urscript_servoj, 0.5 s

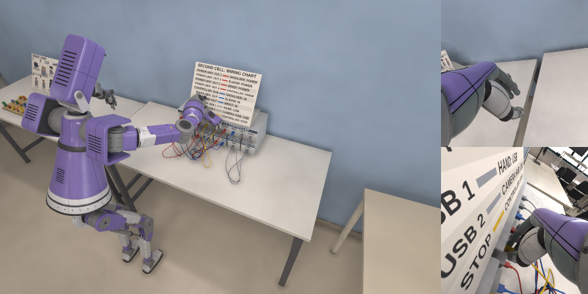R joints 87 35 -65 62 32 -100 116, 607 -372 125, 11 -1 -99, -7 -100 0, 5, tips 15 33 124, 24 54 126, 5 52 124, -10 40 62. L joints 66 67 -48 125 38 -92 88, 473 309 193, 7 -6 -100, -78 -62 -2, 25, tips 15 -27 125, 23 -67 126, 6 -67 125, -10 -40 66. Torso joints 468. Base. Camera -441 -940 1113, 64 33 -69, 44 -90 -3
servoj([1.5121, 0.6143, -1.1405, 1.0833, 0.5557, -1.7508, 2.0187]) # right
rq_move(241) # right
set_thumb([0.015, 0.033, 0.124]) # right
set_index([0.024, 0.054, 0.126]) # right
set_middle([0.005, 0.052, 0.124]) # right
set_ring([-0.010, 0.040, 0.062]) # right
servoj([1.1462, 1.1697, -0.8341, 2.1832, 0.6623, -1.6008, 1.5297]) # left
rq_move(188) # left
set_thumb([0.015, -0.027, 0.125]) # left
set_index([0.023, -0.067, 0.126]) # left
set_middle([0.006, -0.067, 0.125]) # left
set_ring([-0.010, -0.040, 0.066]) # left
set_torso([0.468])
set_base([0.000, 0.000, 0.0000])

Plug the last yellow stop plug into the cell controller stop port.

servoj([1.5319, 0.5725, -1.1439, 1.0075, 0.5465, -1.7275, 1.9958]) # right
rq_move(255) # right
set_thumb([0.018, 0.065, 0.110]) # right
set_index([0.019, 0.035, 0.118]) # right
set_middle([0.005, 0.037, 0.117]) # right
set_ring([-0.010, 0.041, 0.057]) # right
servoj([1.1473, 1.1662, -0.8352, 2.1764, 0.6618, -1.5991, 1.5261]) # left
set_thumb([0.015, -0.026, 0.125]) # left
set_base([0.000, 0.000, -0.0004])
